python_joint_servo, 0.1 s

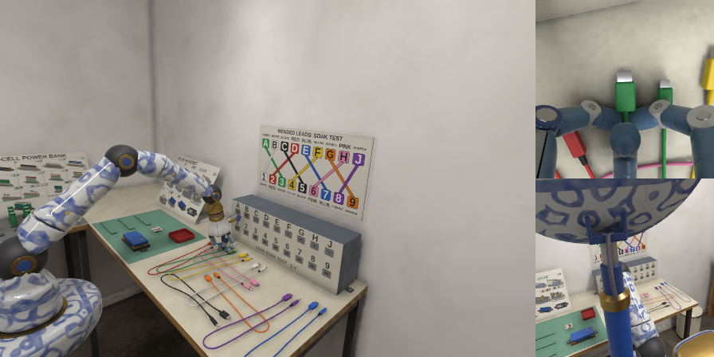R joints -1 43 -9 81 5 45 124, 653 -56 -2, 20 -6 -98, -65 -76 -9, 15, tips 0 -12 131, 11 7 132, 18 -10 96. Torso joints 425. Base. Camera 25 -870 561, 70 67 -24, 70 -71 6
arm.servo_j([-0.022, 0.742, -0.151, 1.412, 0.080, 0.784, 2.156])
arm.gripper.move(0.015)
arm.move_thumb(0.000, -0.012, 0.131)
arm.move_index(0.011, 0.007, 0.132)
arm.move_middle(0.018, -0.010, 0.096)
torso.move(0.425)
base.move(0.000, 0.000, 0.000)

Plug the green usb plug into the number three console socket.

arm.servo_j([-0.020, 0.746, -0.151, 1.405, 0.080, 0.790, 2.154])
arm.gripper.move(0.000)
arm.move_thumb(0.000, -0.009, 0.132)
arm.move_index(0.008, 0.005, 0.133)
arm.move_middle(-0.003, 0.002, 0.132)
